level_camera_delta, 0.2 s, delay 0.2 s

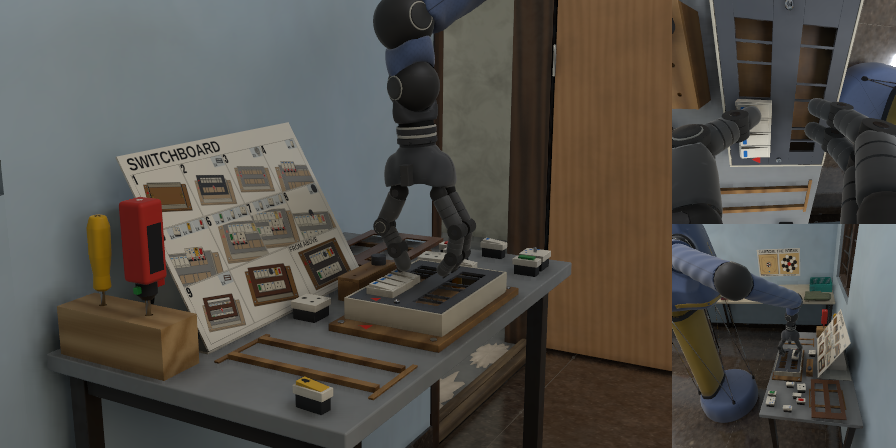R 130 380 1344, 7 100 -4, 85 -8 -52, 52, tips 0 -38 176, 15 37 178, -15 37 178. Camera 467, 0 23 97, 100 2 0

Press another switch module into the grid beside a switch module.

R501512499499500499501t500500500i500500500m500500500
